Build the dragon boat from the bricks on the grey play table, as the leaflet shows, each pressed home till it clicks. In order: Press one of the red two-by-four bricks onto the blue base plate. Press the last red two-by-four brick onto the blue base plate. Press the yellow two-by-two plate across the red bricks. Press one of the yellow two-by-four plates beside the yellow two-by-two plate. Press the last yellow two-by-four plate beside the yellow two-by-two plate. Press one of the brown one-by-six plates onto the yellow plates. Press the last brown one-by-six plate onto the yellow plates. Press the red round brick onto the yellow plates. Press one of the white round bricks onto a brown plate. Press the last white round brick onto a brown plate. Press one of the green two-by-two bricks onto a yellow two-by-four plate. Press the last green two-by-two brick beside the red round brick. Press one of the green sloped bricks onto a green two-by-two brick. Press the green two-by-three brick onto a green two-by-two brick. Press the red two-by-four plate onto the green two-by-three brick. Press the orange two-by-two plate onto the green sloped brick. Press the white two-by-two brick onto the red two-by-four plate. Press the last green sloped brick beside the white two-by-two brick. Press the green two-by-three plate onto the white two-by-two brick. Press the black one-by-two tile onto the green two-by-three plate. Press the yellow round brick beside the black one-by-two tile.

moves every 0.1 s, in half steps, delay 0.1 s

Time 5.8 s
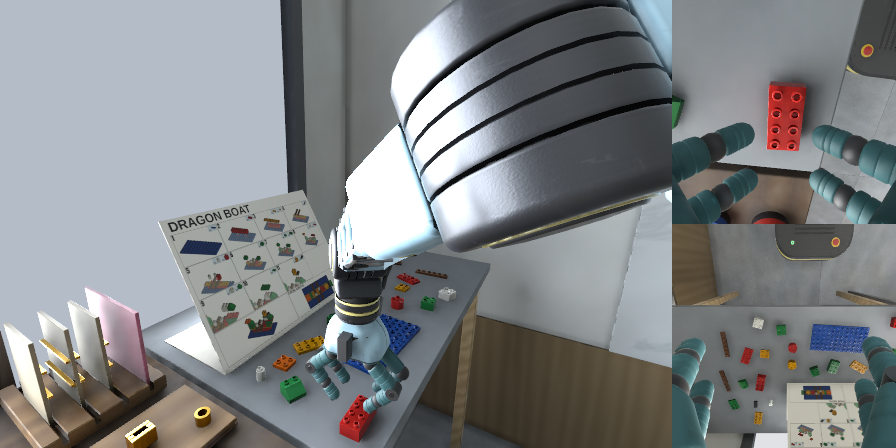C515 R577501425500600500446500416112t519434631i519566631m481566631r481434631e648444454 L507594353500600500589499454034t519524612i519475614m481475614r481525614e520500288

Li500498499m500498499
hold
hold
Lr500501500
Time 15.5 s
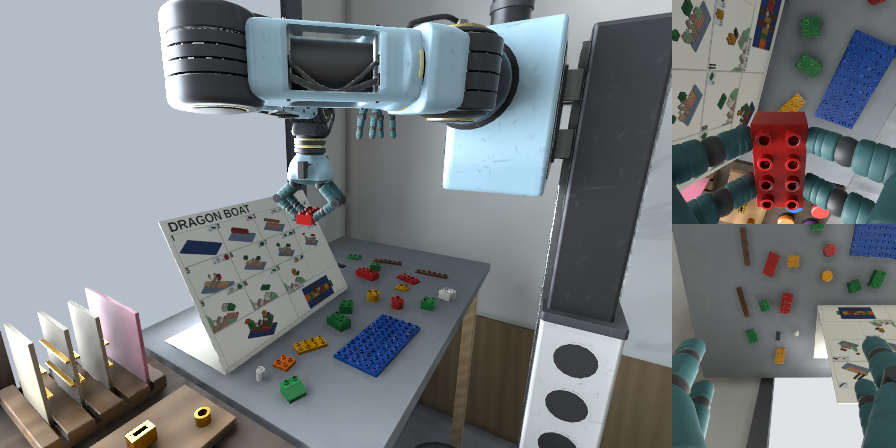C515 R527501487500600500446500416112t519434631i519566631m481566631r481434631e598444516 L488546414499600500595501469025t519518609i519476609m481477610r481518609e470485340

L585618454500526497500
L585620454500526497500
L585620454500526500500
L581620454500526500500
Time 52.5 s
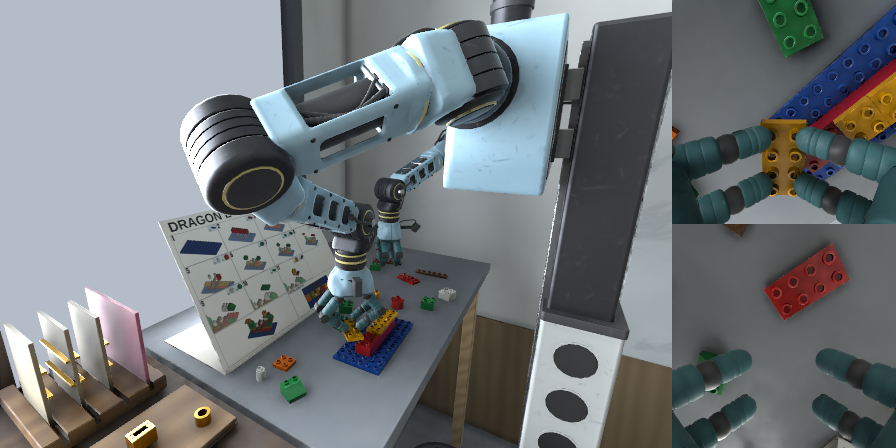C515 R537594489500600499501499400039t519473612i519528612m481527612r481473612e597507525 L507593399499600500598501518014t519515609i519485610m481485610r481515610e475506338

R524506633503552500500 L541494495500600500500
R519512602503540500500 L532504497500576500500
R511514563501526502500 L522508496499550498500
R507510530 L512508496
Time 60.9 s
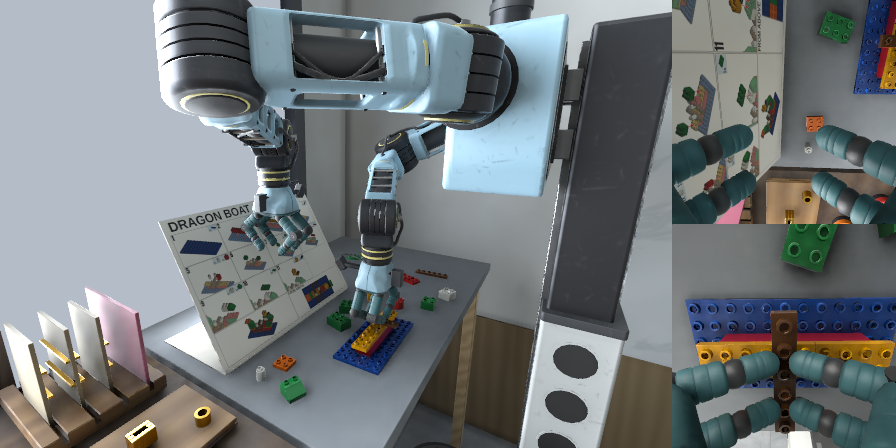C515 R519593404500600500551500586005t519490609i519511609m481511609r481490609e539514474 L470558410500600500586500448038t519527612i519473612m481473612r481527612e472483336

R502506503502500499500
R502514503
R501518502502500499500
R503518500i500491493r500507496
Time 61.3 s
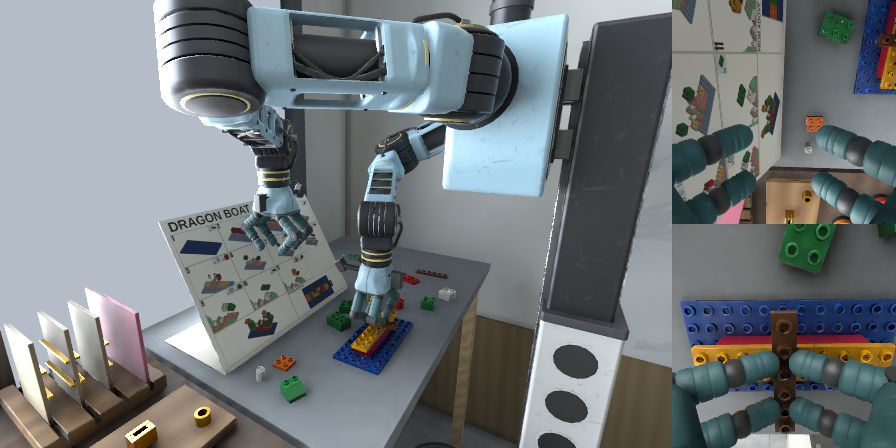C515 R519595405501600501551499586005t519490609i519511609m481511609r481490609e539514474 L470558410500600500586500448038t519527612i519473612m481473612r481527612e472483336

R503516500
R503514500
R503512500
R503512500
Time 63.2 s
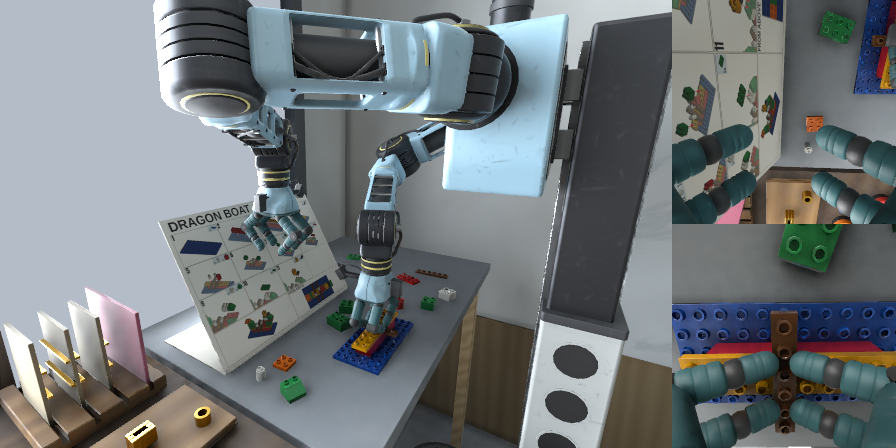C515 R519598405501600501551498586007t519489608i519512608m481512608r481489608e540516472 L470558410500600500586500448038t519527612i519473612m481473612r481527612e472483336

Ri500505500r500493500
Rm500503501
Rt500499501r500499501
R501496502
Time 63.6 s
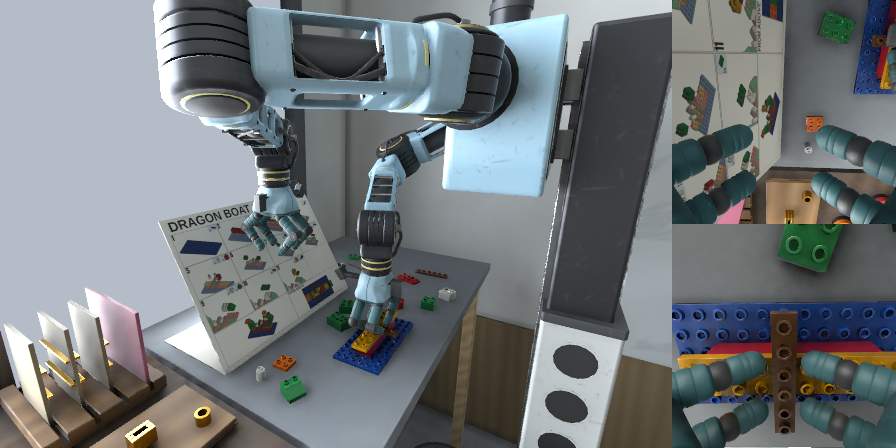C515 R519598405501600501551498586021t519481608i519518609m481518608r481482608e540516472 L470558410500600500586500448038t519527612i519473612m481473612r481527612e472483336

R501492502
R501484502
R504478502
R507470513500492500500
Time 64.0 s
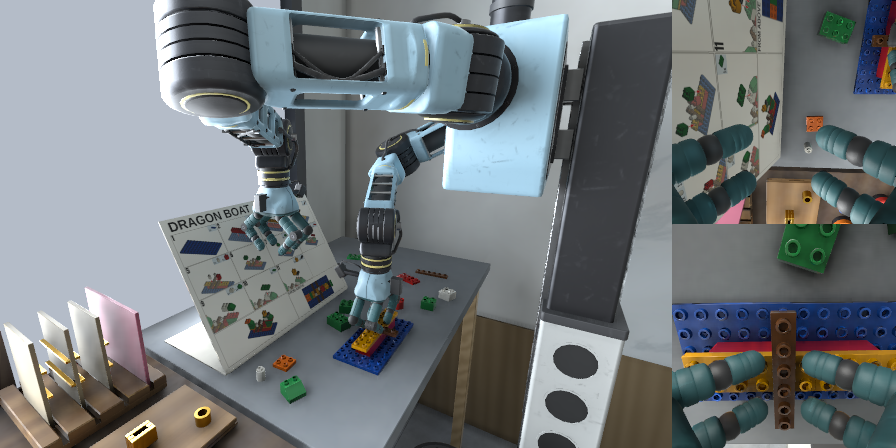C515 R519597405501600501551498586022t519481609i519519609m481519609r481481609e540516473 L470558410500600500586500448038t519527612i519473612m481473612r481527612e472483336

R511468529500478500500
R521478564500452500500
R531490601500426500500
R538498625499410498500
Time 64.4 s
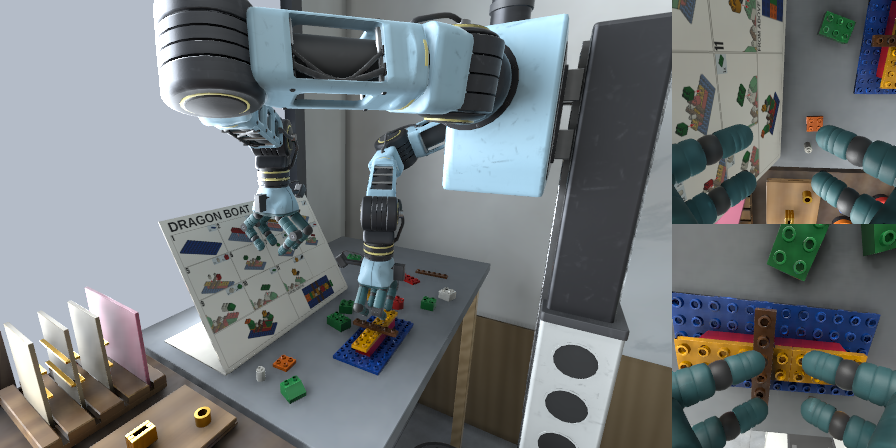C515 R521593411500600501536499593022t519481609i519519609m481519609r481481609e539512478 L470558410500600500586500448038t519527612i519473612m481473612r481527612e472483336

R540500631499404498500
R535502610499418498500
R528502583499438498500
R518500549499462498500
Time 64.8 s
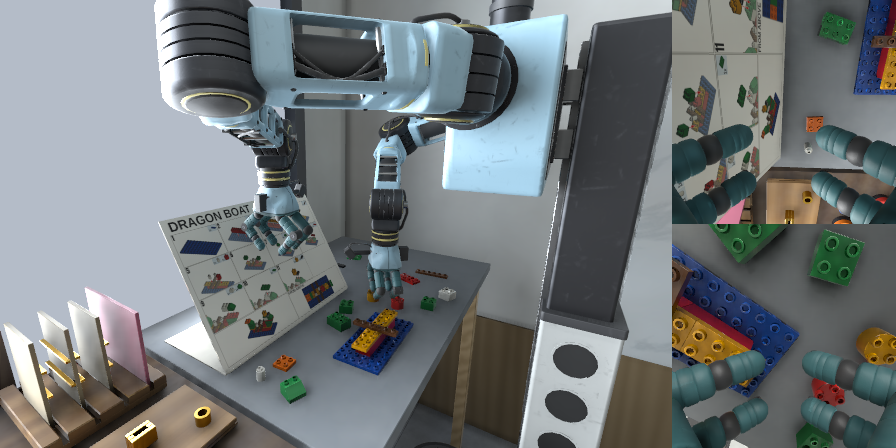C515 R526593432500600500486500599022t519481609i519519609m481519609r481481609e544504495 L470558410500600500586500448038t519527612i519473612m481473612r481527612e472483336

hold
hold
hold
hold
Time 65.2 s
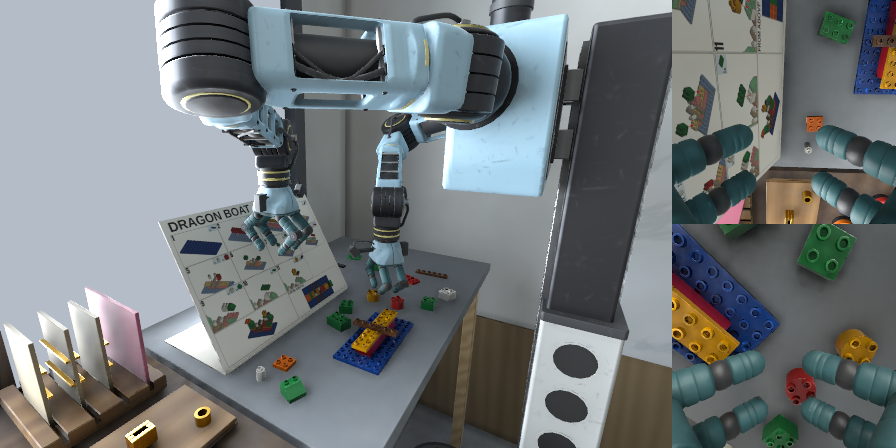C515 R528593436500600500474500597022t519481609i519519609m481519609r481481609e546501500 L470558410500600500586500448038t519527612i519473612m481473612r481527612e472483336

R503500500 B499501500
B492506500
L503498500 B480514500
B470522499
B468524499
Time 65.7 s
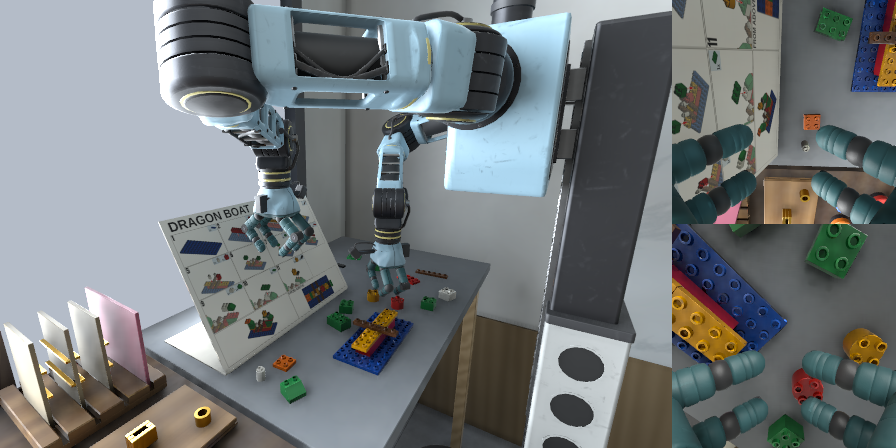C515 R529593433501600499474501597022t519481609i519519609m481519609r481481609e548501496 L472558407501600499586499448038t519527612i519473612m481473612r481527612e474483332

B474520500
B486510500
hold
hold
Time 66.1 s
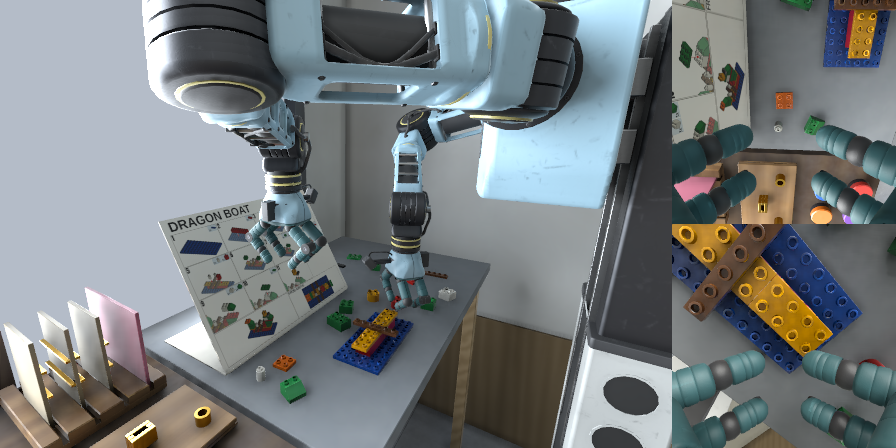C515 R535592417500600501474499597022t519481609i519519609m481519609r481481609e553501483 L477557391500600501586501448038t519527612i519473612m481473612r481527612e478483320

hold
hold
hold
hold
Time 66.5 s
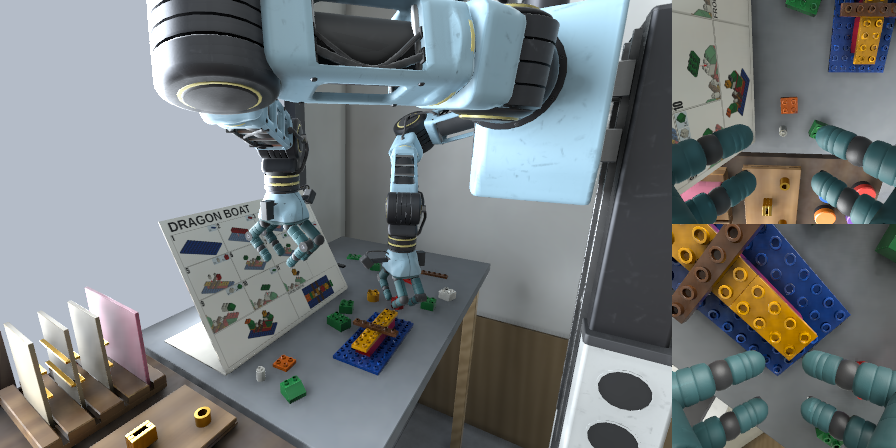C515 R534593420500600499475501597022t519481609i519519609m481519609r481481609e553501484 L477558395500600500586499448038t519527612i519473612m481473612r481527612e478483320

hold
hold
hold
hold
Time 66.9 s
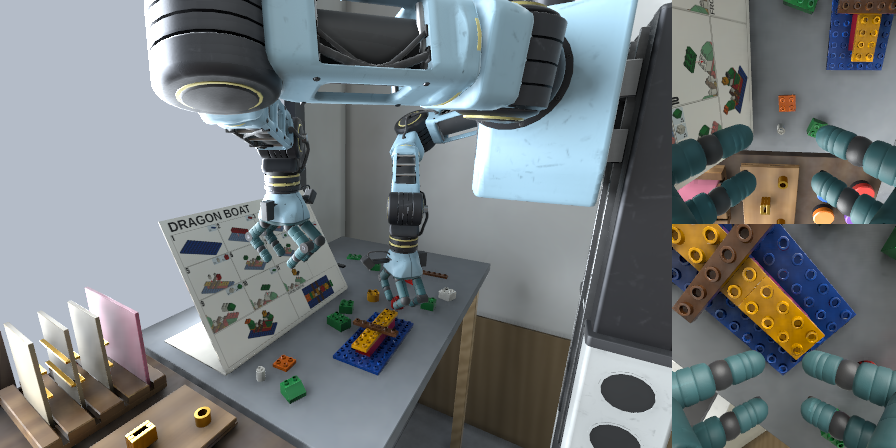C515 R534593419500600500474500597022t519481609i519519609m481519609r481481609e553501484 L477558394500600500586500448038t519527612i519473612m481473612r481527612e478483320

hold
R512500516500506500500t500498500i500502501m500502500r500498500
R521500536500512500500
R536502570500520500500
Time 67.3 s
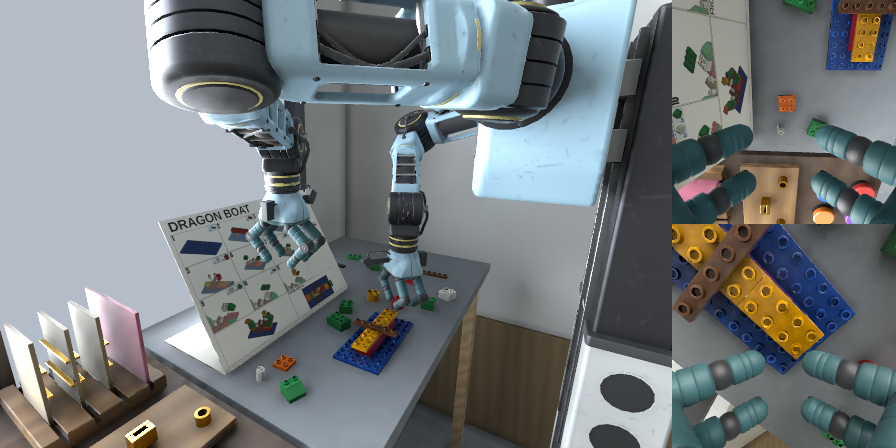C515 R535593420500600500475500597022t519481609i519519609m481519609r481481609e553501484 L477558394500600500586500448038t519527612i519473612m481473612r481527612e478483320

R551502594500528500500i500501500
R563504615500534500500
R567504624500538500500e623488592
R569504627500540500500e650500585
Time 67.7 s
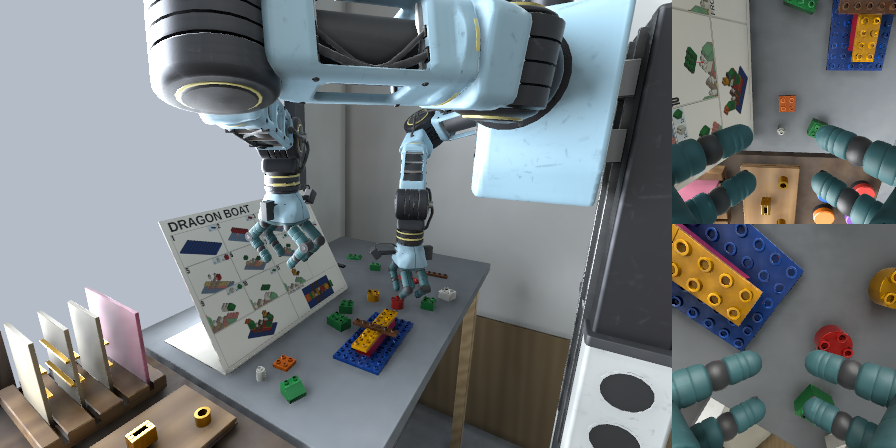C515 R542593434500600499489501599025t519479609i519521609m481521609r481479609e563498496 L477558394500600500586500448038t519527612i519473612m481473612r481527612e478483320

R571504629502542499500e676512573
R572504631502540499500e679502554
R570504632503540500500e675496532
R570504632503540500500e667486513
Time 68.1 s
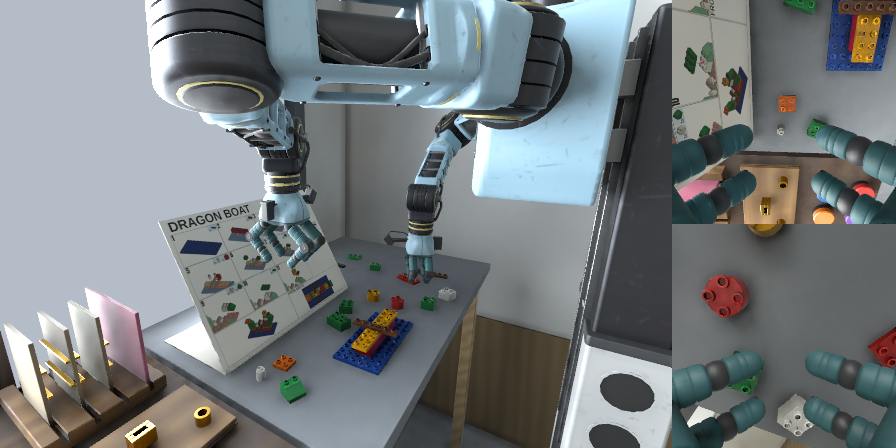C515 R553594456500600499513501599026t519479609i519521609m481521609r481479609e591499509 L477558394500600500586500448038t519527612i519473612m481473612r481527612e478483320

R569504630503540498500e650478500
R568504629502540499500e627474488
R562504618502536499500e600470485
R549510593503528500500e568480485
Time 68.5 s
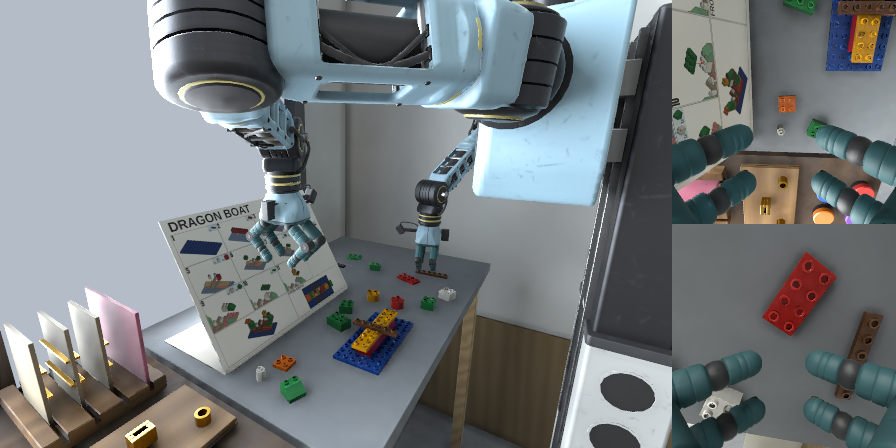C515 R564594478500600499536501593026t519479609i519521609m481521609r481479609e618495510 L477558394500600500586500448038t519527612i519473612m481473612r481527612e478483320

R534514561503520500500
R519514533
hold
hold
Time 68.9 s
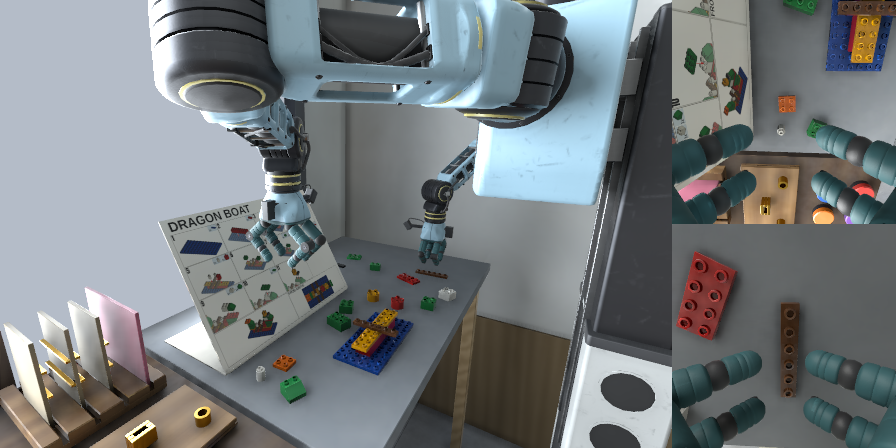C515 R571597491499600500548500588026t519479609i519521609m481521609r481479609e627493508 L477558394500600500586500448038t519527612i519473612m481473612r481527612e478483320

hold
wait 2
R500498497
R499498496
hold
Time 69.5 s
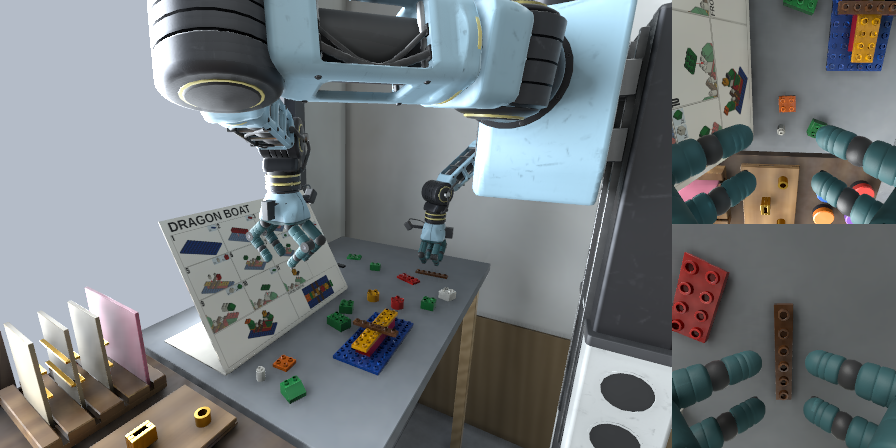C515 R571597491500600500549500587026t519479609i519521609m481521609r481479609e627493508 L477558394500600500586500448038t519527612i519473612m481473612r481527612e478483320

hold
hold
R503512498
R503526498
R504540499
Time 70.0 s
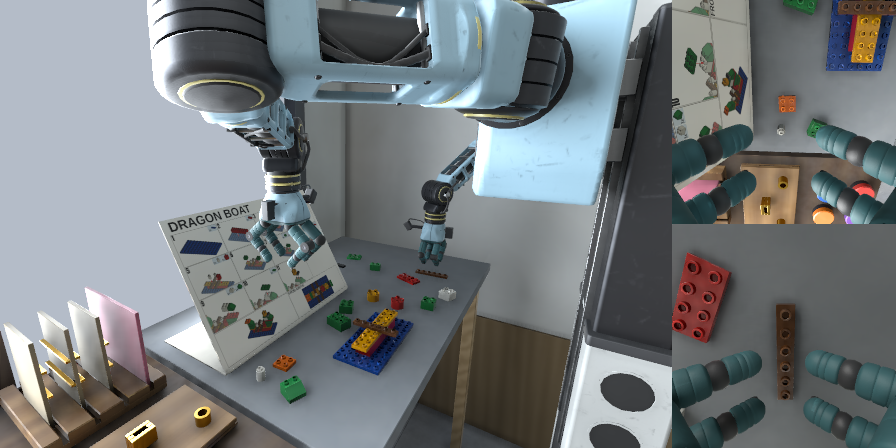C515 R571597491500600500548500587026t519479609i519521609m481521609r481479609e627493508 L477558394500600500586500448038t519527612i519473612m481473612r481527612e478483320

R504544499499502498500
R503540498
R503530498
R502518499
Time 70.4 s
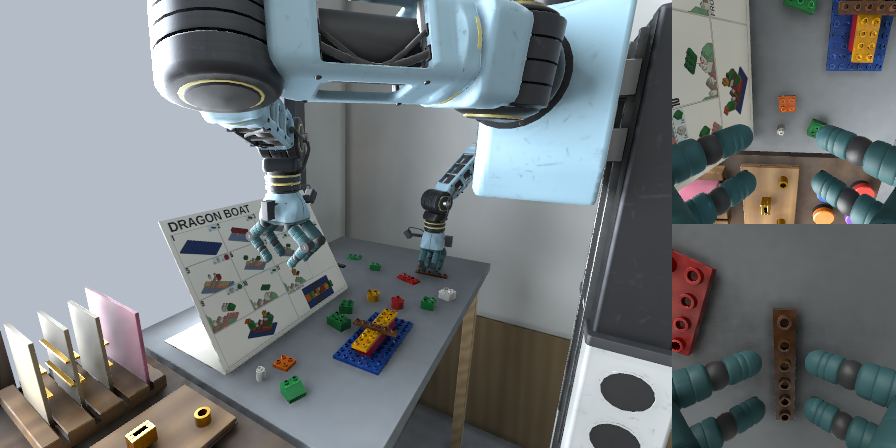C515 R571604491500600500549500587026t519479609i519521609m481521609r481479609e623496509 L477558394500600500586500448038t519527612i519473612m481473612r481527612e478483320

hold
hold
hold
Rt500505500i500495500m500495500r500505500
hold
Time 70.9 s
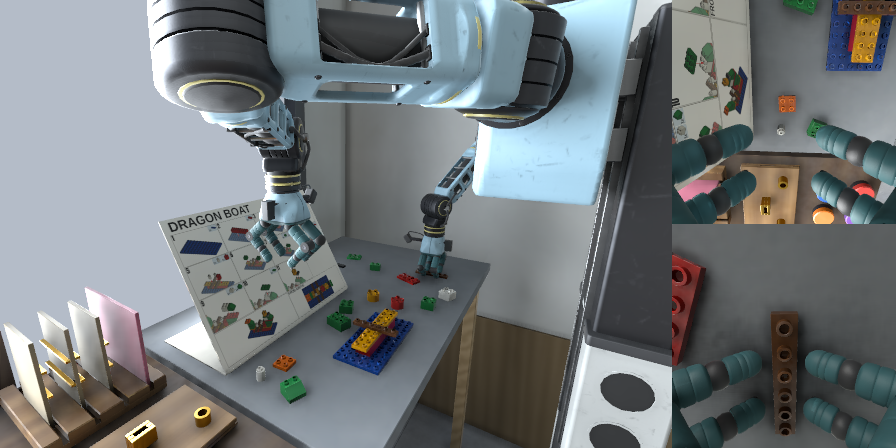C515 R571607491500600500549500587026t519479609i519521609m481521609r481479609e621497509 L477558394500600500586500448038t519527612i519473612m481473612r481527612e478483320

Rt500505500i500495500m500495500r500505500
Rt500505500i500495500m500495500r500505500
Rt500505500i500495500m500495500r500505500
Rt500505500i500495500m500495500r500505500
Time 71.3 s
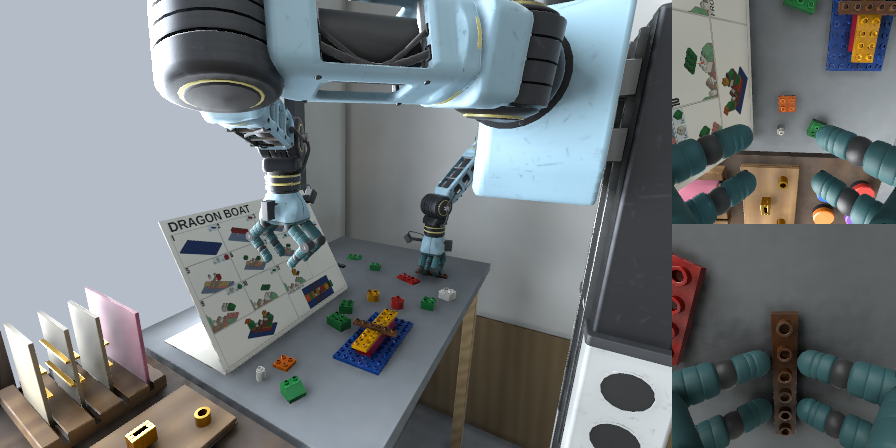C515 R571607491500600500549500587015t519485609i519515609m481516609r481484609e621497509 L477558394500600500586500448038t519527612i519473612m481473612r481527612e478483320

Rt500501500i500495500m500495500r500505500
Rt500501499i500499499m500499499r500501499
Rt500503498i500496497m500496497r500504497
hold
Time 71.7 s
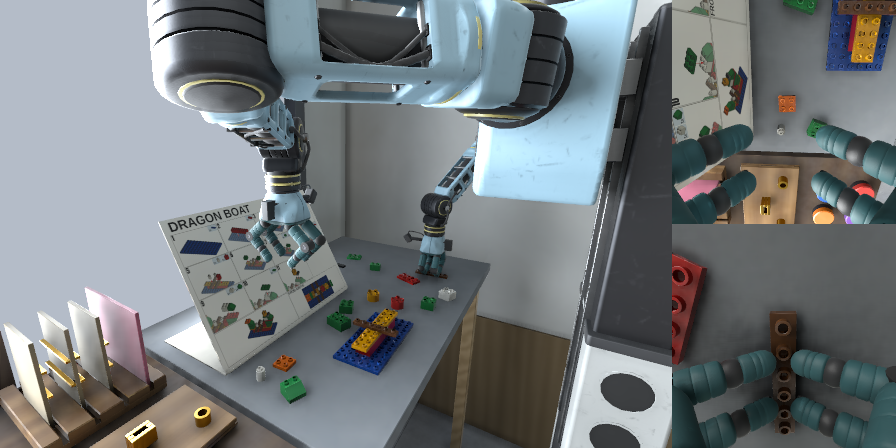C515 R571606491500600500549500587007t519489609i519512609m481512609r481489609e621497509 L477558394500600500586500448038t519527612i519473612m481473612r481527612e478483320

hold
Rt500502499i500497498m500497498
Rt500503499i500496498m500496498r500504498
R502498499t500503498i500495497m500495497
R500492497
R498476494t500504497i500494496m500494496r500505496
R493462483
R473458453i500493496m500493496r500507496
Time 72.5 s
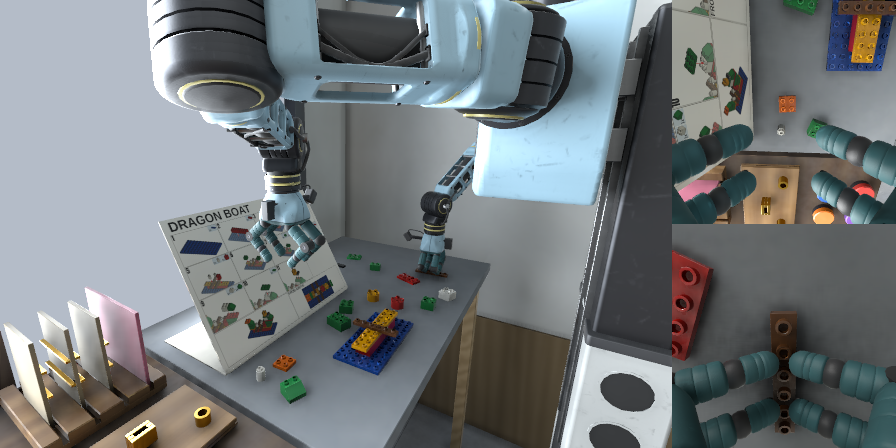C515 R571605491500600500549500587005t519489609i519511608m481511608r481489609e622496509 L477558394500600500586500448038t519527612i519473612m481473612r481527612e478483320

R452464419
R433474390
R424480377
R422484371
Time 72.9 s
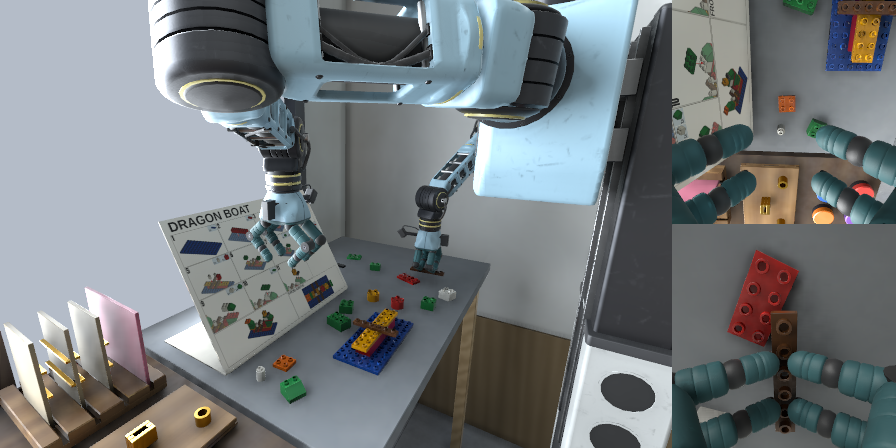C515 R563599477500600500549500587004t519490608i519510608m481510608r481490609e617497510 L477558394500600500586500448038t519527612i519473612m481473612r481527612e478483320

R423484368501502502500t500504498i500494495m500493495r500508494
R423484368
R423482368m500495497
R421482367i500493496
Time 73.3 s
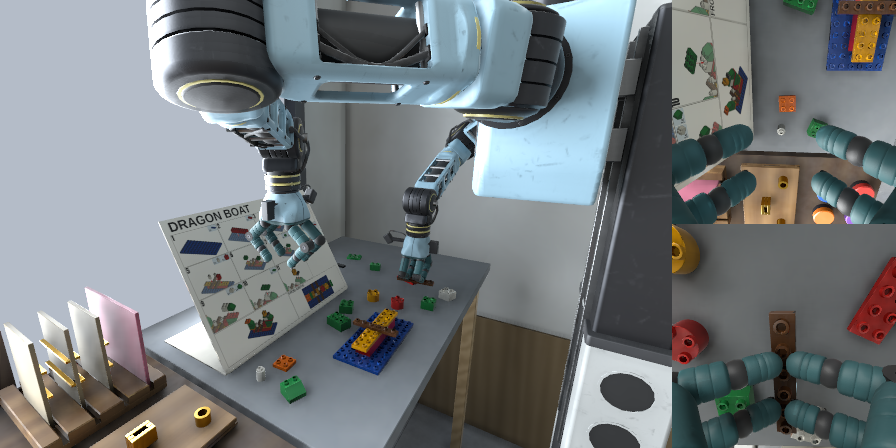C515 R549596456500600501550499587002t519491607i519509608m481508607r481490609e596506508 L477558394500600500586500448038t519527612i519473612m481473612r481527612e478483320

R423484368e374540435
R423484368498502501500m500496498e381534423
R423484368
R425482372
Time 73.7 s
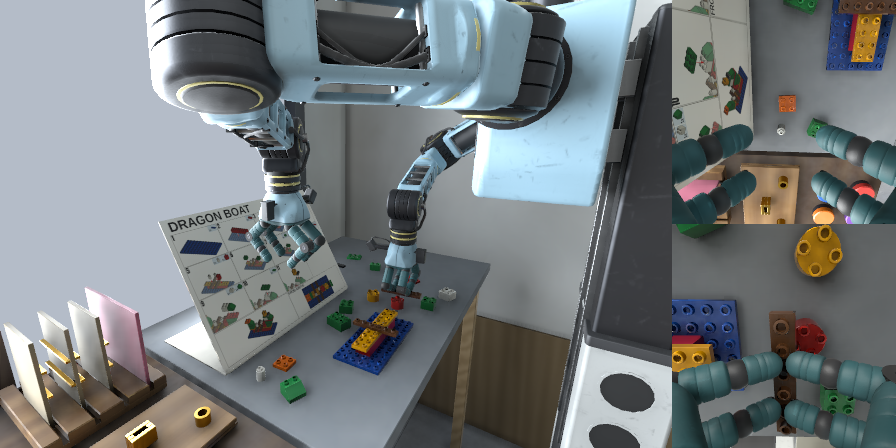C515 R538594436501600501550499586002t519491608i519509608m481508607r481490609e575513497 L477558394500600500586500448038t519527612i519473612m481473612r481527612e478483320

R429484381
R445494406t500504498m500495497r500506496
R463504435
R481508467
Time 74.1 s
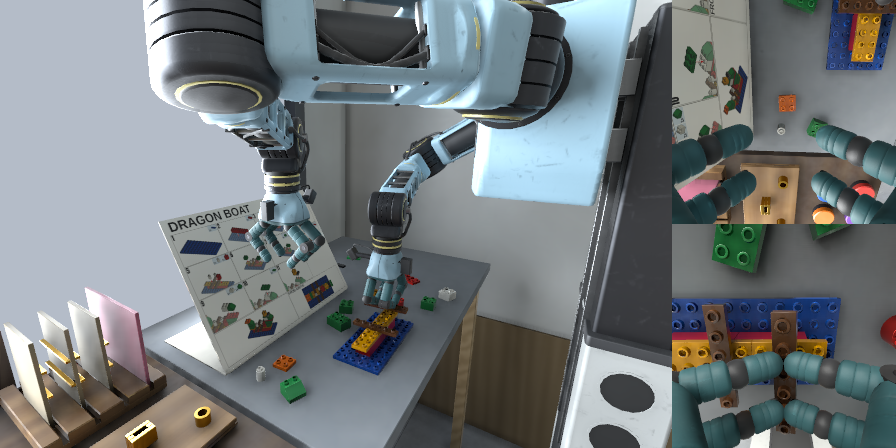C515 R525592414501600501551499586000t519492608i519508608m481508607r481492608e559518481 L477558394500600500586500448038t519527612i519473612m481473612r481527612e478483320

hold
hold
hold
hold
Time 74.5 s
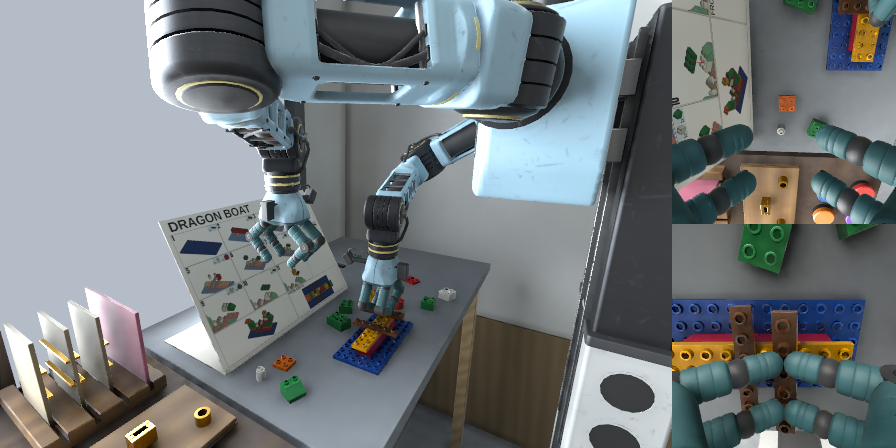C515 R523593411500600500551499586000t519492608i519508608m481508607r481492608e557519477 L477558394500600500586500448038t519527612i519473612m481473612r481527612e478483320

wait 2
R504500502
hold
R504500502
hold
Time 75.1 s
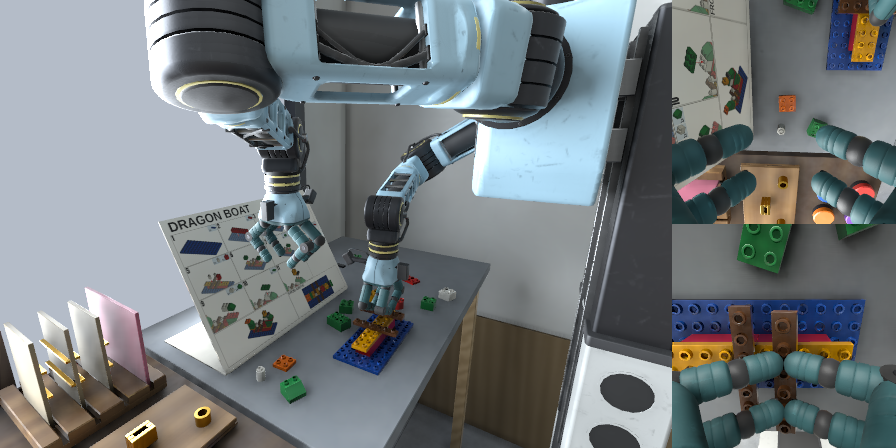C515 R523593412500600500551500586000t519492608i519508608m481508607r481492608e557519477 L477558394500600500586500448038t519527612i519473612m481473612r481527612e478483320

hold
R509496516500490500500
R518494536500476500500
R532498568500452497500
R543502597502432496500
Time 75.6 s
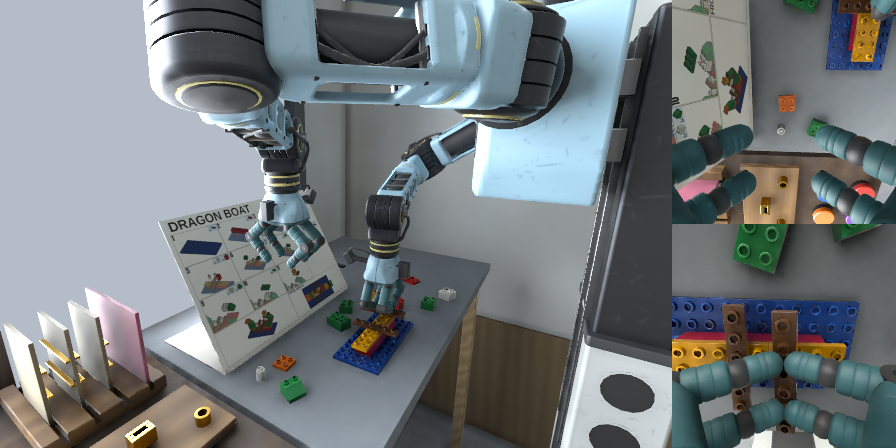C515 R524593414500600500546500589000t519492608i519508608m481508607r481492608e558518479 L477558394500600500586500448038t519527612i519473612m481473612r481527612e478483320

R552508620503416493500
R557508631501406492500
R561508636501402492500
R561510636500402490500
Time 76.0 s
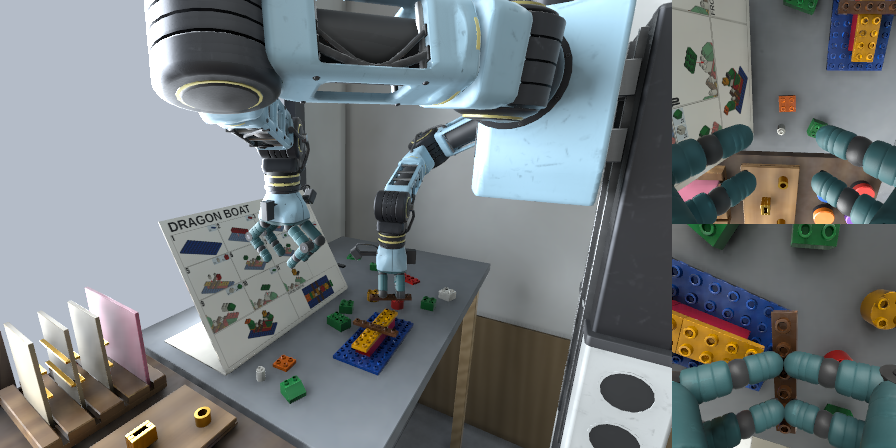C515 R532594432502600502504498600000t519492608i519508608m481508607r481492608e566511493 L477558394500600500586500448038t519527612i519473612m481473612r481527612e478483320

R559518630500408490500
R552528617500416490500
R538538584500440493500
R522546548501466494500
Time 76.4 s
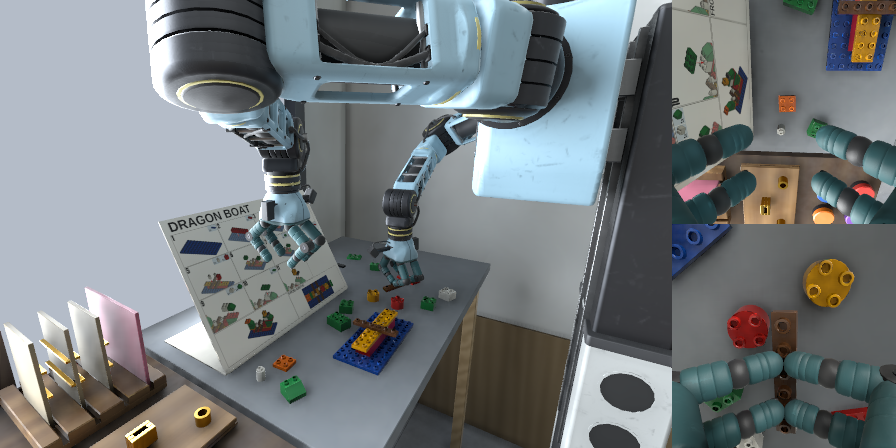C515 R541597454506600504451499587000t519492608i519508608m481508607r481492608e578502504 L477558394500600500586500448038t519527612i519473612m481473612r481527612e478483320

R510542517t500504496m500495496r500505497
R504532505502496499500
R503522500
R502514499
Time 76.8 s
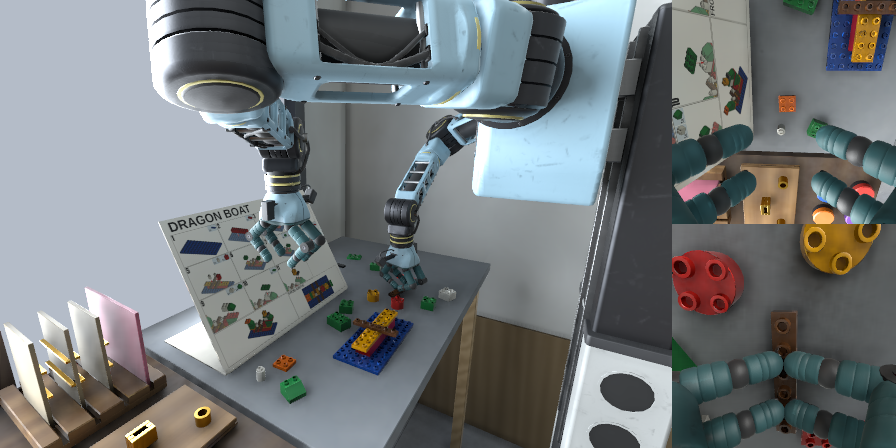C515 R544604460507600505439501579000t519492608i519508608m481508607r481492608e580503504 L477558394500600500586500448038t519527612i519473612m481473612r481527612e478483320

hold
R502508499
hold
hold
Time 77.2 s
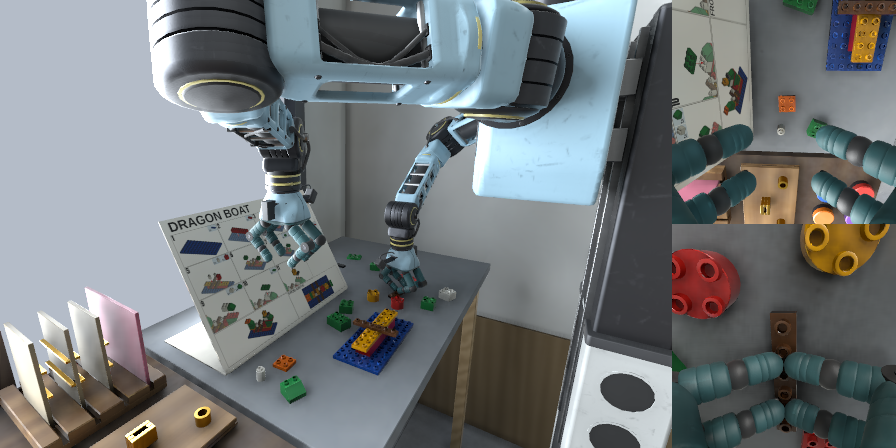C515 R544605460507600505438500579000t519492607i519508607m481508608r481493608e580504504 L477558394500600500586500448038t519527612i519473612m481473612r481527612e478483320

hold
R503502498
R502500499500500500500
Rt500504499i500494498m500494495
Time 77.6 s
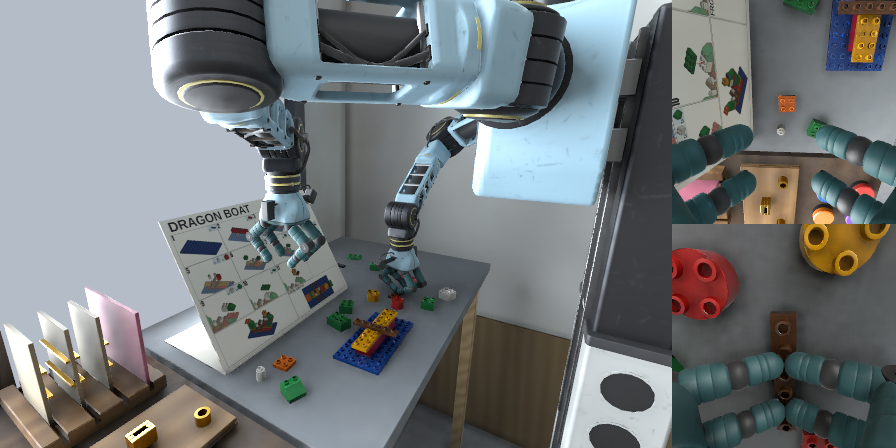C515 R544605460507600505438500579000t519492607i519508607m481508608r481493608e580504504 L477558394500600500586500448038t519527612i519473612m481473612r481527612e478483320

hold
R502500499
R502500499500500500500
hold
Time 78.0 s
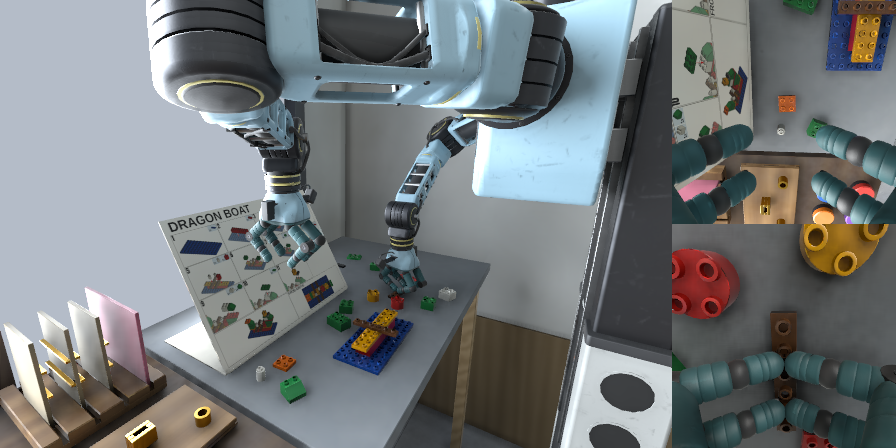C515 R544605460506600504438501579000t519492607i519508608m481508608r481493608e580504504 L477558394500600500586500448038t519527612i519473612m481473612r481527612e478483320

Rm500493494
hold
Rt500503498i500496498m500495496r500503498
Rt500501500i500499500m500499499r500501500
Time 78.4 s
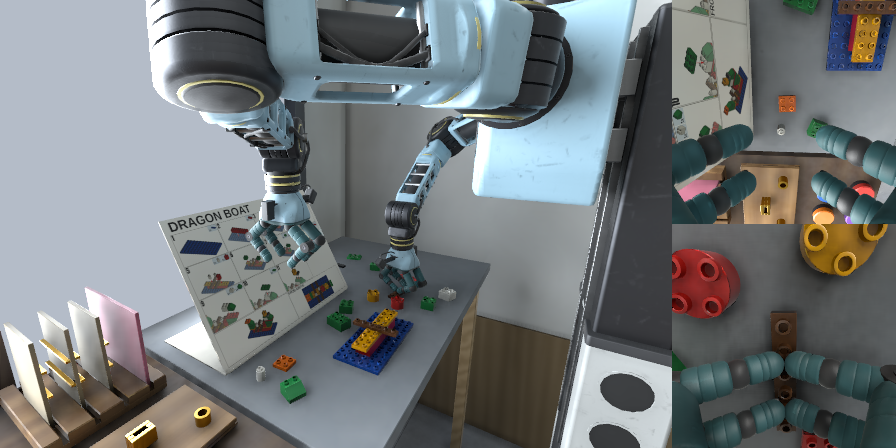C515 R544605460506600504438501579000t519492608i519508608m481508608r481493608e581504504 L477558394500600500586500448038t519527612i519473612m481473612r481527612e478483320

Rt500499500i500501500m500501500r500499500
Rt500496500i500504500m500504500r500496500
Rt500494500i500506500m500506500r500493500
Rt500490501i500512501m500512501r500490501
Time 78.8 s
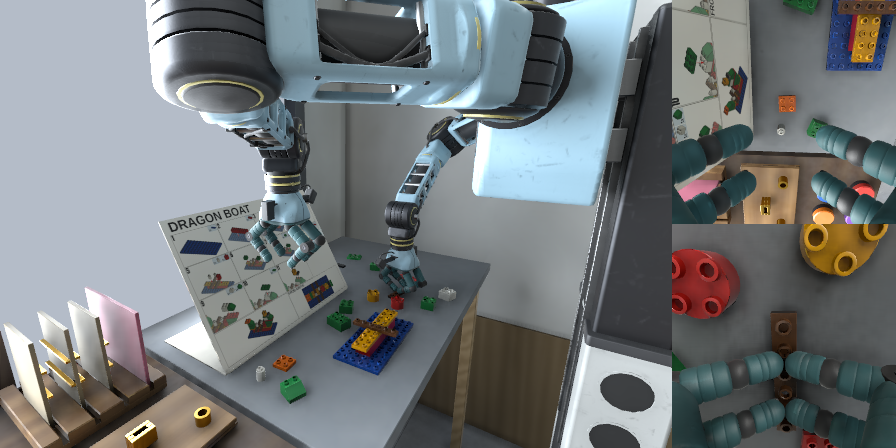C515 R544605460506600504438501579002t519491608i519509608m481509608r481492608e580504504 L477558394500600500586500448038t519527612i519473612m481473612r481527612e478483320

Ri500512501m500512501r500491501
Rm500511501
Ri500502500m500503500
Ri500498500m500499500
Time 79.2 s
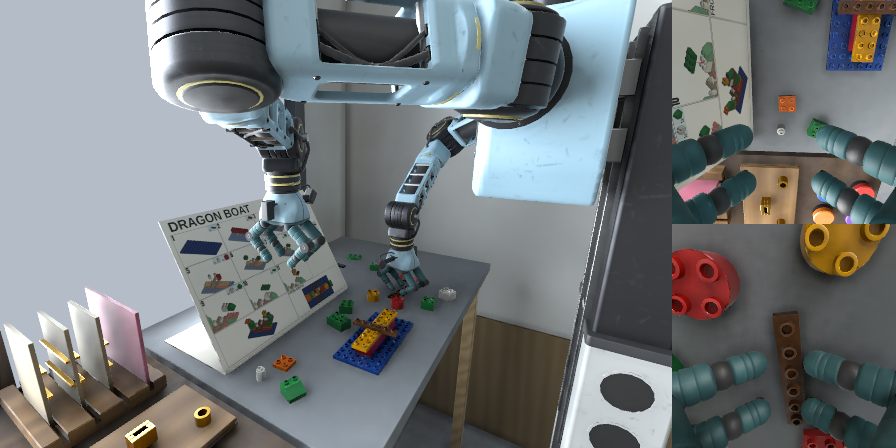C515 R544605460506600504438501579021t519482609i519520609m481519609r481483609e580504504 L477558394500600500586500448038t519527612i519473612m481473612r481527612e478483320

Rm500497500
R502498499502500499500
R503496498
R503486498502500499500
R503478498
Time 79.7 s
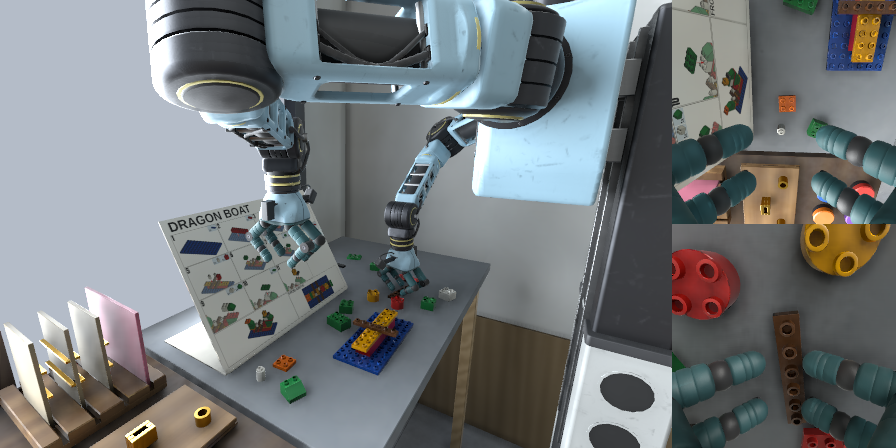C515 R544605460507600505438501579022t519481609i519519609m481520609r481481609e580504504 L477558394500600500586500448038t519527612i519473612m481473612r481527612e478483320

R503470500
R500468500498500504500
R498468501493500510500
R500470500491498514500
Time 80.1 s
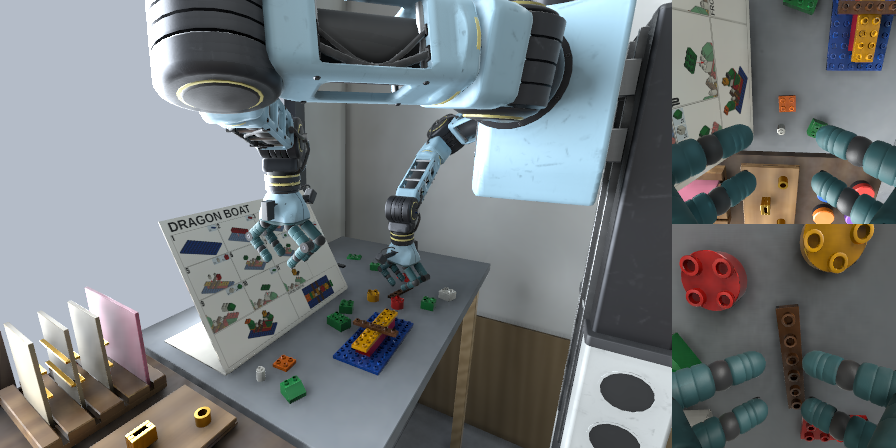C515 R544601460506600505438500579022t519481609i519519609m481519609r481481609e581502505 L477558394500600500586500448038t519527612i519473612m481473612r481527612e478483320

R500478500
R500488500495500506500
hold
R502500499
